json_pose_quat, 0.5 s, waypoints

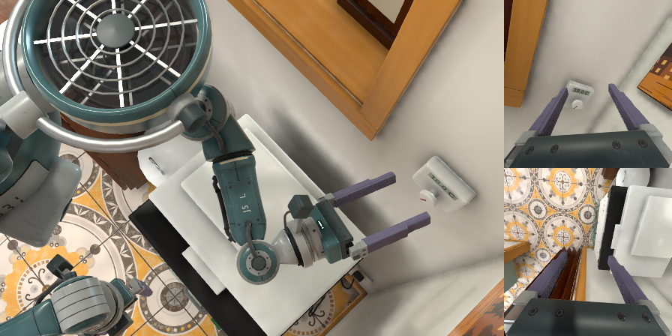R 349 2 1128, 0 0 -100, 0 100 0, 80. L 523 419 1282, 33 95 0, 80 -28 53, 80. Camera 511 146 2029, -22 18 -96, 67 74 -1
{"right": {"position": [0.349, 0.002, 1.128], "rotation": [0.000, 0.000, -1.000, 0.000], "gripper": 0.080}, "left": {"position": [0.523, 0.419, 1.282], "rotation": [0.236, -0.439, -0.553, -0.668], "gripper": 0.080}}

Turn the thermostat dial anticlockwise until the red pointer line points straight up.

{"right": {"position": [0.349, 0.002, 1.086]}, "left": {"position": [0.523, 0.419, 1.239]}}
